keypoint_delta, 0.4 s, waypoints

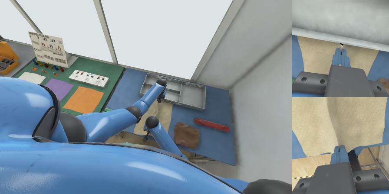R 35 834 198, 0 100 2, 96 0 -29, 3. L 109 834 474, 1 100 2, 96 0 -28, 3. Base. Camera 897, 0 86 51, 100 0 0

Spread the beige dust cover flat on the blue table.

R498464495507501505498500507 L501465493497499509505499507 B500500500
